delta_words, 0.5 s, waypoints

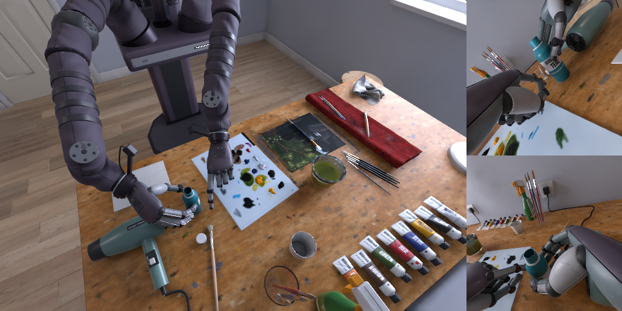R -126 529 243, 71 63 32, 40 0 -91, 38, tips 16 13 140, 21 66 141, 4 66 141, -12 60 136, -27 62 121. L -54 600 319, 5 94 -34, 0 34 94, 0, tips 35 -88 105, 30 -118 140, 6 -32 67, -9 -29 61, -22 -30 56. Camera 600, -1 80 60, 100 1 0

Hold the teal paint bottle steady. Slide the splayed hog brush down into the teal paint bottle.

R right 0 close 4t500503500i500497499m500500500r500500500l500500500 L up 7 near 39 tipnear 1t500500501i500500500m500500500r500500500l500500500
